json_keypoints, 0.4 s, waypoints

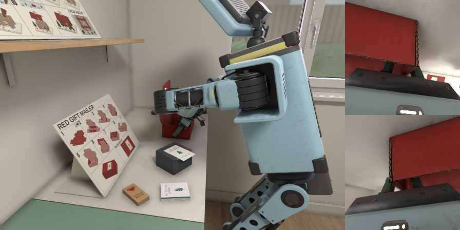R 526 -272 33, 53 15 -83, -29 96 -1, 36. L 458 -52 33, 53 16 -83, -29 96 0, 36. Base. Camera -61 934 535, 45 -82 -34, -87 -49 2
{"right": {"points": [462.1, -290.3, 133.1, 533.7, -298.8, 33.1, 517.5, -244.9, 32.8]}, "left": {"points": [394.1, -71.6, 133.0, 450.1, -25.4, 33.4, 466.1, -79.2, 33.2]}, "base": [0.0, 0.0, 0.000]}

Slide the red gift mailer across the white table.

{"right": {"points": [461.0, -290.0, 156.1, 533.1, -297.7, 56.5, 516.8, -243.8, 56.4]}, "left": {"points": [393.5, -71.6, 158.3, 450.0, -25.1, 59.2, 466.1, -78.9, 59.0]}, "base": [0.1, 0.0, 0.000]}
